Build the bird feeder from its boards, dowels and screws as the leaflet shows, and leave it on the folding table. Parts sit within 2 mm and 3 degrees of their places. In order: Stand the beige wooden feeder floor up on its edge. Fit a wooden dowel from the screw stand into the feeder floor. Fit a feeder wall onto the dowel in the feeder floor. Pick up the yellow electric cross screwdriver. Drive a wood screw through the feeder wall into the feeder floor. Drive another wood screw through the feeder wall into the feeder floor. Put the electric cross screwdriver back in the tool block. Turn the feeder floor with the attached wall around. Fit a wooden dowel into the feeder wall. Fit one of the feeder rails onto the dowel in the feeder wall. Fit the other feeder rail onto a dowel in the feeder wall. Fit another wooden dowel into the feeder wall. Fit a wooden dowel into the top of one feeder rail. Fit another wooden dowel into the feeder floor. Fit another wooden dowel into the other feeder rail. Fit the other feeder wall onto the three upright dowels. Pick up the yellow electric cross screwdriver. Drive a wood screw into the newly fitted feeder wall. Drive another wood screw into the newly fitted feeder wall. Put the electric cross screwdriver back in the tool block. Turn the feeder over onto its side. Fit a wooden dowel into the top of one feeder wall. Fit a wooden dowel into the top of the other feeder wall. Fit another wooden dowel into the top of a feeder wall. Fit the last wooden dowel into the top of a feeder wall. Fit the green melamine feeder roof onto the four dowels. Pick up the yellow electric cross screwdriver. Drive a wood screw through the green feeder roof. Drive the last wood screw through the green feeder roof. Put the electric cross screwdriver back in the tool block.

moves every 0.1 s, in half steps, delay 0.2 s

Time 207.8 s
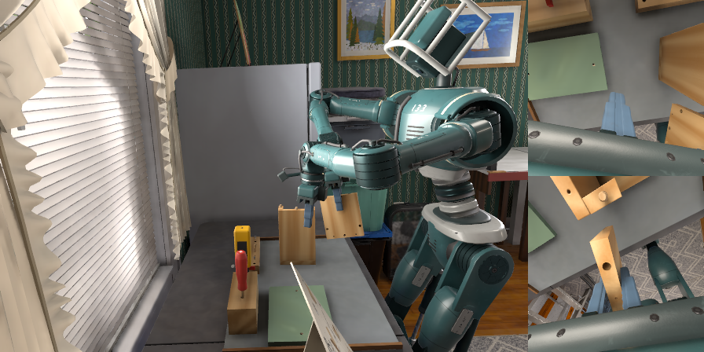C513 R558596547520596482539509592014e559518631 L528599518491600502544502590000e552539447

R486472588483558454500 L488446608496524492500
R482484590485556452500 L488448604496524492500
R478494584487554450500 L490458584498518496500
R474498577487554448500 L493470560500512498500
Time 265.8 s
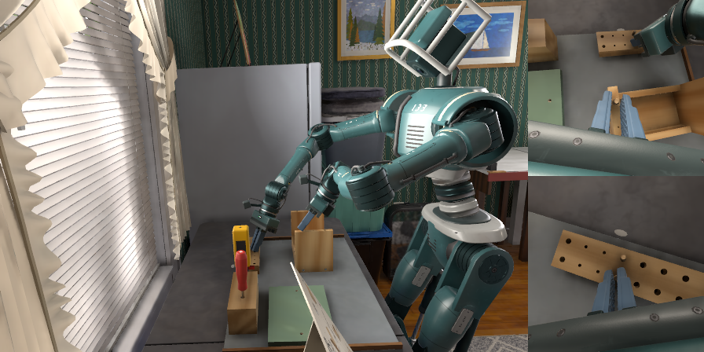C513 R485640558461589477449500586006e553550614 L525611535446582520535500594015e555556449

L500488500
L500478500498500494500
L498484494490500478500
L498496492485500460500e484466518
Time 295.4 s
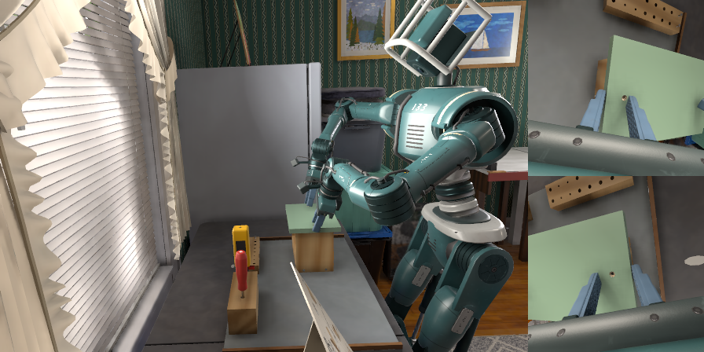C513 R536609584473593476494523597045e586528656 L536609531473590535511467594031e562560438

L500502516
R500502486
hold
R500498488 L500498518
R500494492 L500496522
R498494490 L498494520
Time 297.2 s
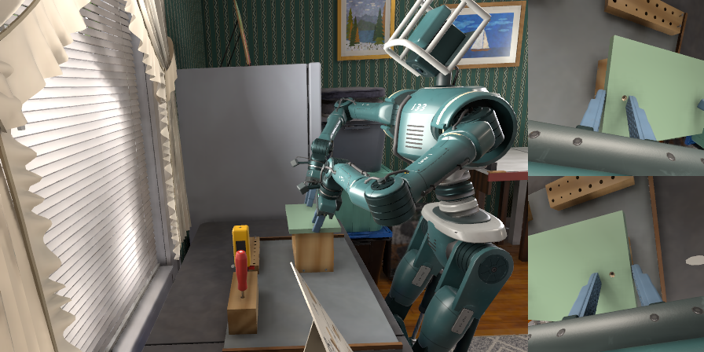C513 R536609583473593476494523597046e585528656 L536609531474590535511467594031e562560437

R500494490 L502496520
R498498488 L500498516
R496502484 L498502512
R496502482
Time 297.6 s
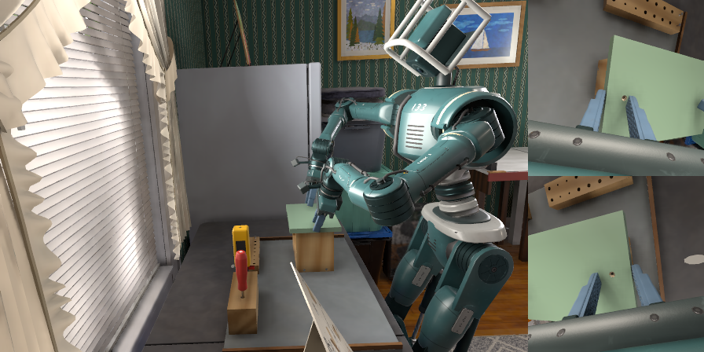C513 R536609584473593476494523597046e586528657 L536609532474590535511467594031e562560438

L498502512
hold
hold
R498502488 L498502506
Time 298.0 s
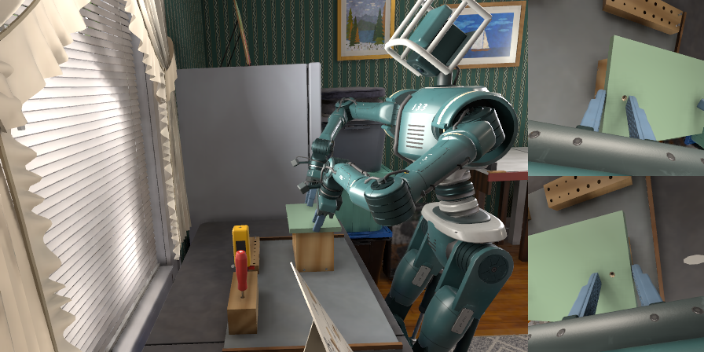C513 R536609584473593477494522597046e586528656 L536609532474590535511467594031e562560438

R498502494 L496502502506502498500
R498500498494498498500 L496502496
R498502502 L496504492
R498510502 L498512492
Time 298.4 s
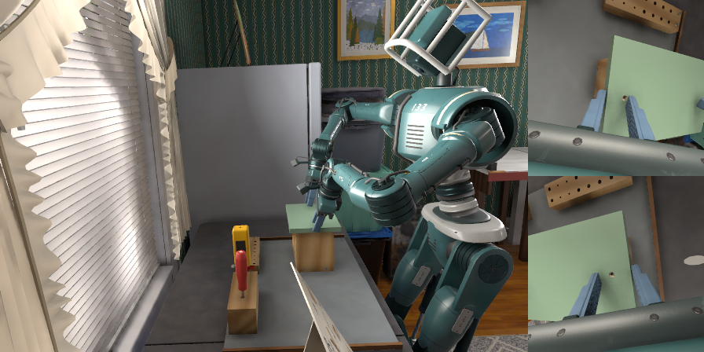C513 R536609584474593475494524597044e587529657 L536609532475589537511465593030e563560437

R498520502 L498520498
R498526500 L498526500500500498500
R498528500 L498530500
R498526500 L496534502
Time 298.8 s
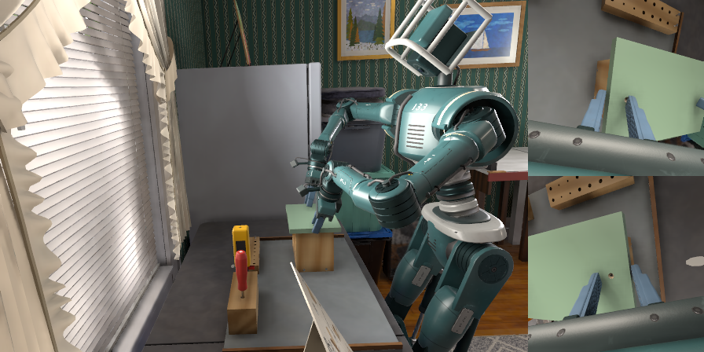C513 R536610584473593473493526596044e587529657 L536610531474588539512463592030e564561435

L496538502
R498522500 L496538502
hold
R496530498 L498530502
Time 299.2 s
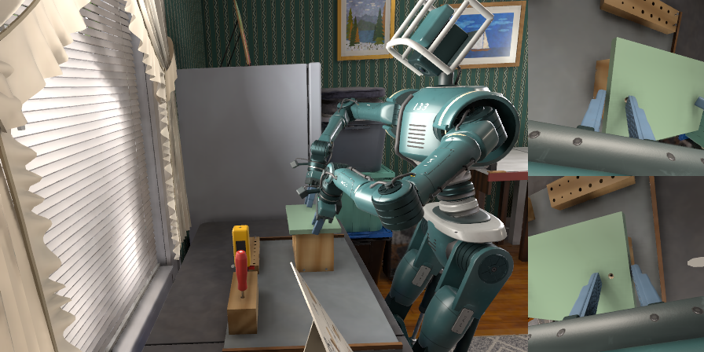C513 R536611584473592473493526596044e587529657 L536610531474588541512461591030e565562435

R496538498 L498524500
R496538498 L498522500
hold
R496538498
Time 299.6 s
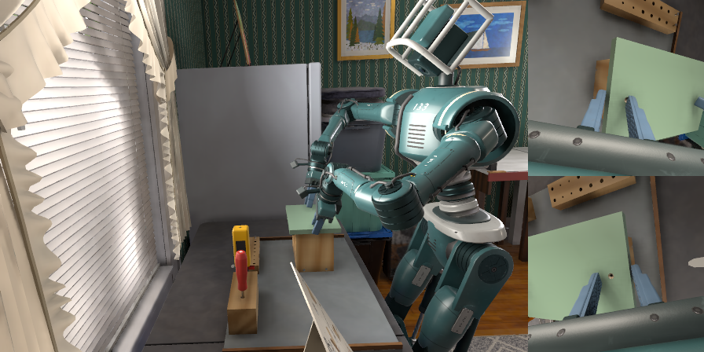C513 R536611584473592472493528596044e588530657 L536610531474588540512462592030e565562435

hold
hold
R498528500 L500510498
R500512500 L498494496494500498538
R500484502 L490464488492500498500
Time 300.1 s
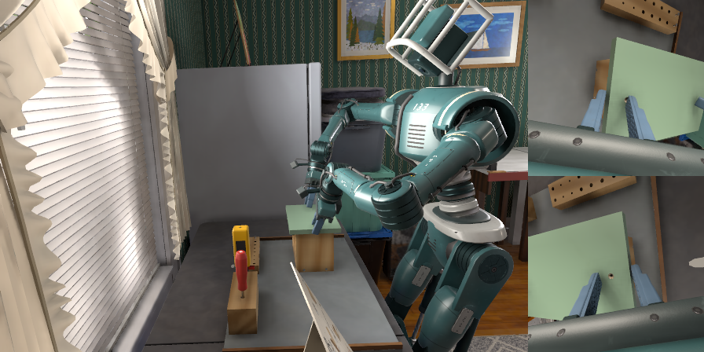C513 R536611584473592471493528596044e588530657 L536610531474588540512462592030e565562435

R502456508 L474438477492498502500
R507434536 L449442455488496504500e488450488
R517436566 L425462434482494506500e492450484
R518442586 L410472424478492508500e494456486
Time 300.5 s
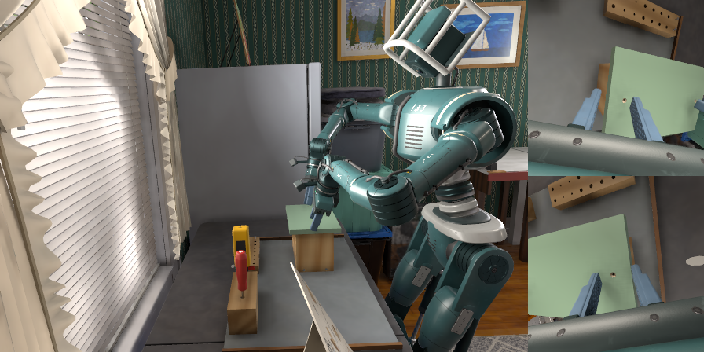C513 R536605586474593474493526596044e592528659 L532602527474590535511467594052e562555434

R520448596 L408474422478492508500e494462492
R522452600 L408474420480492508500e494468496
R522454596 L408474420480492508500e494468498
R518462580 L408474420478492508500
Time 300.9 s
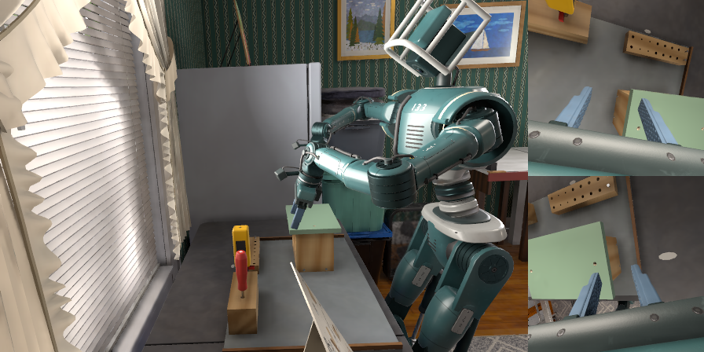C513 R540593604474593474494525597044e615531665 L513596511468593519507482598068e561547431

R513472560 L412474424480492508500
R505486532 L427478438484492506500
L447484455488494506500
L473492475492498504500
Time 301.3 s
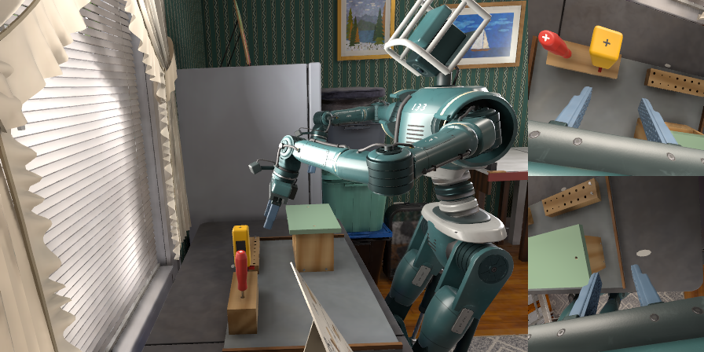C513 R543585620474593475494525597044e626534666 L495591495463593504502497600068e559541433

L490498492
hold
hold
hold
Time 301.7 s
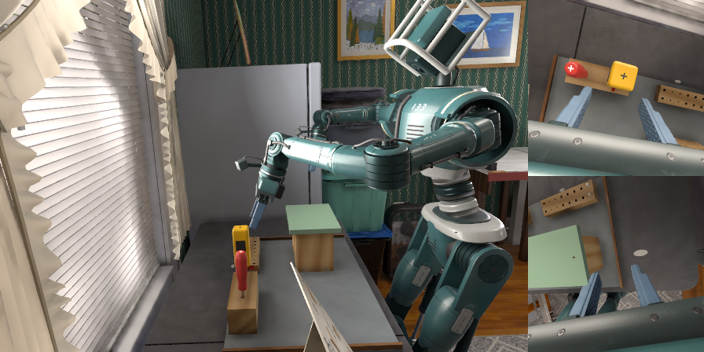C513 R543585620474593475494524597044e625534666 L489589491461592499500501600068e559540433

hold
hold
L500502500
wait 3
L494508502498502498500
L488520504498504496500
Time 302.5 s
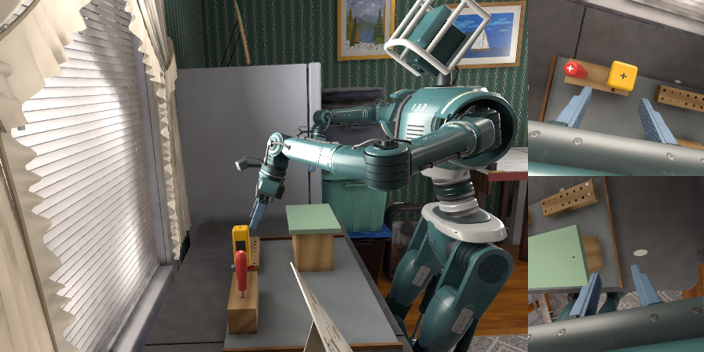C513 R543585620474593475494524597044e625534666 L489589491461592499500502600068e559541433

L480540506498504496500
L474556503498502496500
L472568501498502498500
L472572499e491526526
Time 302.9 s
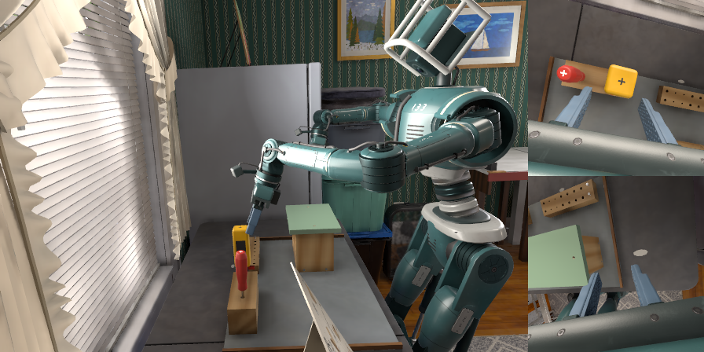C513 R543585620474593475494524597044e625534666 L486595492464593498503503600068e558542436

L476564499e494520522
L480550500
L488534500
L494520500
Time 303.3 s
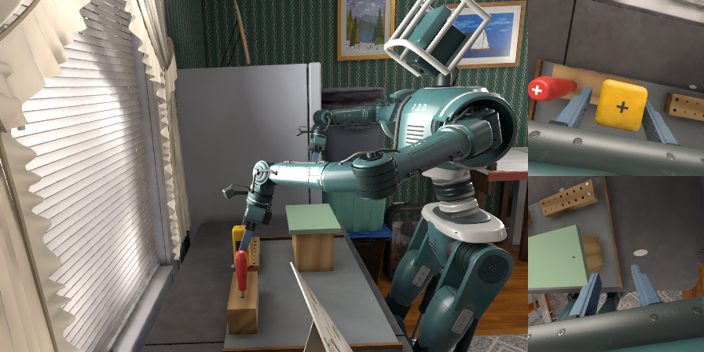C513 R543585620474593475494524597044e625534666 L480610492464593498503504600068e556548442

L496508500
hold
L500500500
L500500500500500500460
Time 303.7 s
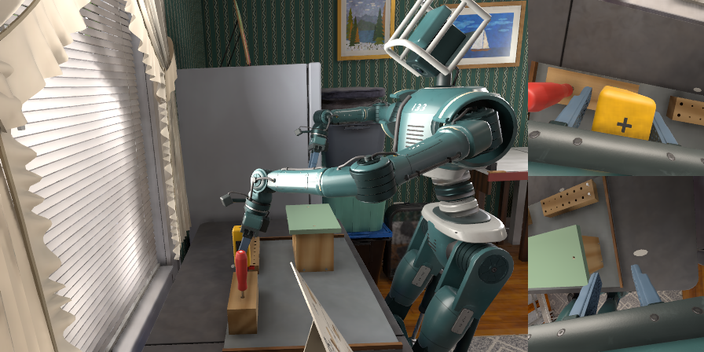C513 R543585620474593475494524597044e625534666 L480613492464593498503504600068e555550444

L500500500500500500460
L500500500500500500460
L500500500500500500460
L500500500500500500460
L500500500500500500460
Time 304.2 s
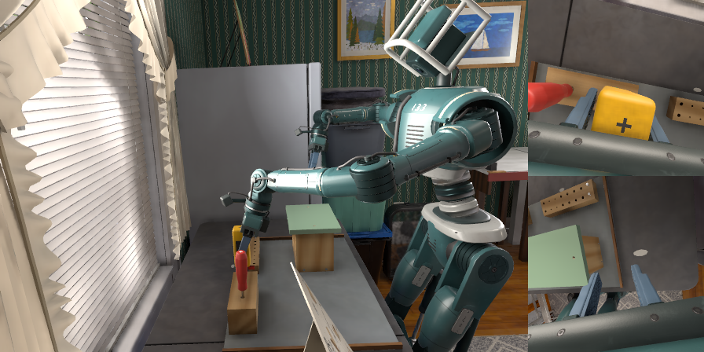C513 R543585620474593475494524597044e625534666 L480613492464593498503504600045e555550444

L500500500500500500490
L500500500500500500490
L500500500500500500490
hold
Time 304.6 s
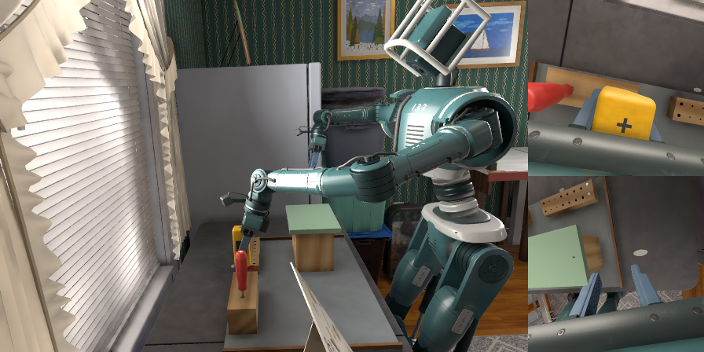C513 R543585620474593475494524597044e625534666 L480613492464593498503504600042e555550444

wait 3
L500490500
L500478500
L498456502
L498440502
L498426502
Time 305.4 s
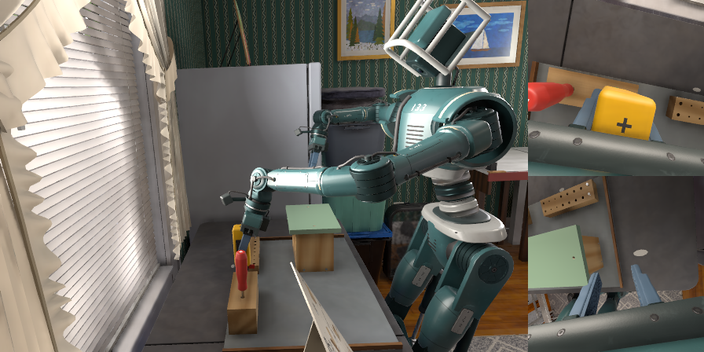C513 R543585620474593475494524597044e625534666 L480611492464593498503504600042e555549443

L500424502
L500438502
L500458500
L500470500
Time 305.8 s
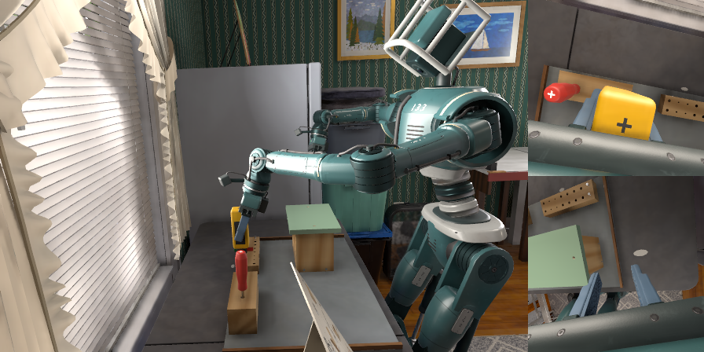C513 R543585620474593475494524597044e625534666 L479597492464593498503504600042e555543442

L498470502e498482500
L500482502e498484500
hold
hold
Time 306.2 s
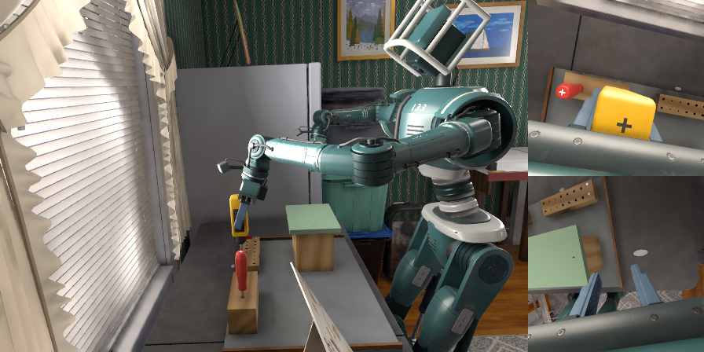C513 R543585620474593475494524597044e625534666 L479590492464593498503504600042e554540442

hold
B500499496
B499498485
B497496470
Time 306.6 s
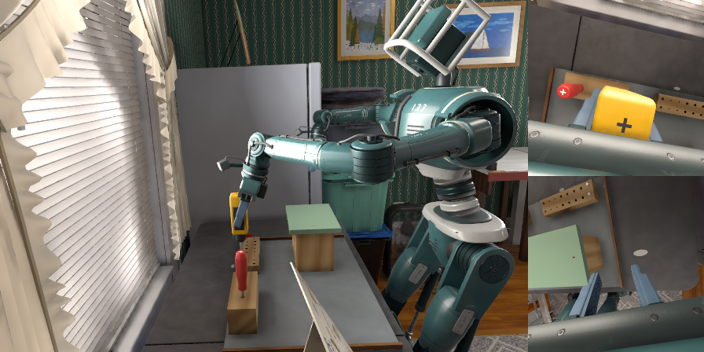C513 R543585620474593475494524597044e626534666 L479589493464593498503504600042e554539442

R502500502 L502496502 B496493455
B495491442
B495490433
B494489429
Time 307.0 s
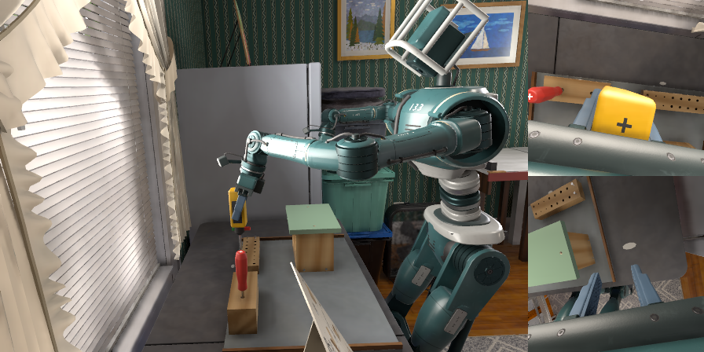C513 R554585631472593478504524597044e637534668 L477589510464593501513504599042e548539450

B494489428
B494490431
B495491438
B496492448
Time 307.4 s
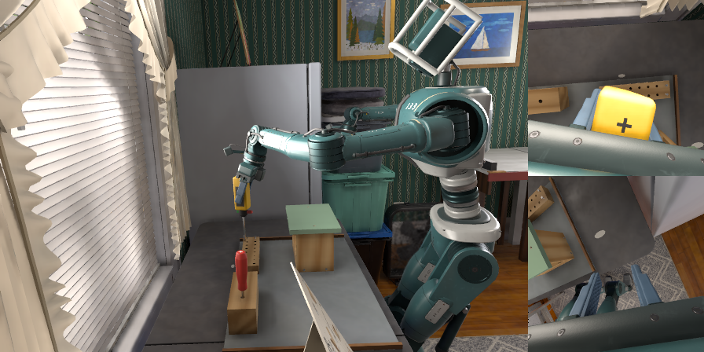C513 R582585652467593485526525593044e675534669 L480589552465593509536504593042e534539480

B497494462
R500500500 L500498500 B498497477
hold
hold
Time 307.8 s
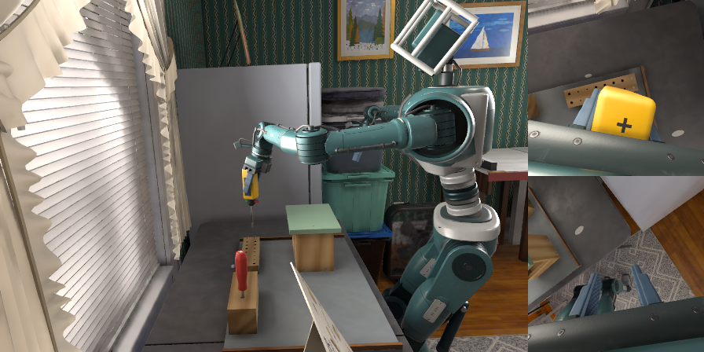C513 R598585660465593488536525590044e690534666 L484589573467593513546504589042e531539494

hold
hold
hold
L490508522501494502500
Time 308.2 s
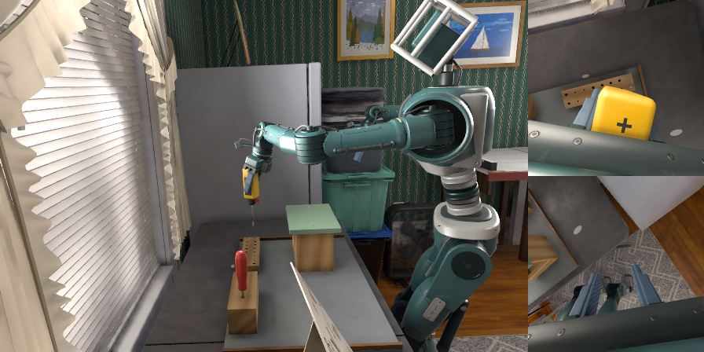C513 R598585660466593489537524590044e692534665 L484589574467593514547504588042e530539495

L479522545503486501500
L469538572504480500500
L464546580505476502500
L477542555503484503500
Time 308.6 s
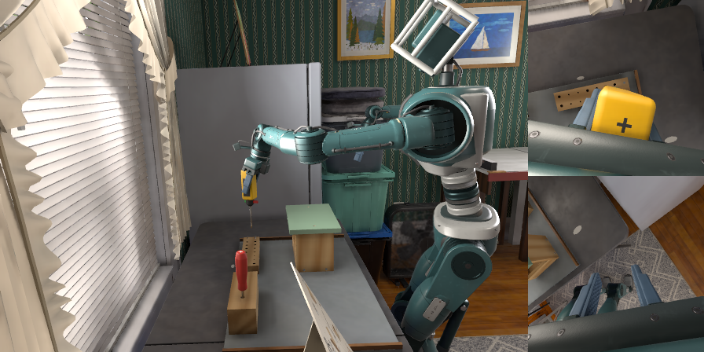C513 R599585661466593489537524590044e692534665 L481594582466593512539502592042e532541507

L492530521
L498514501
hold
hold
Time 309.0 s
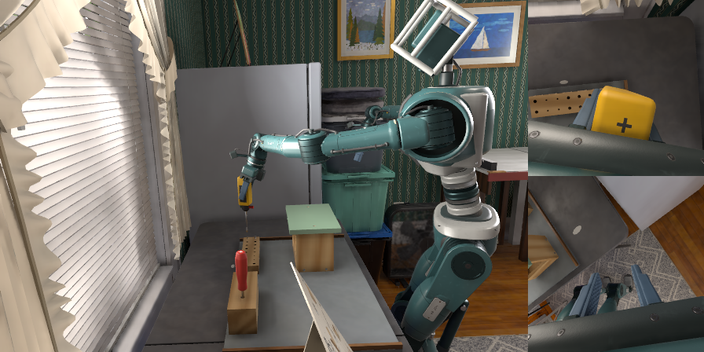C513 R599585660466593489537524590044e692534665 L478601589464593511532501595042e535544517

hold
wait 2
L499496498
hold
L499496498
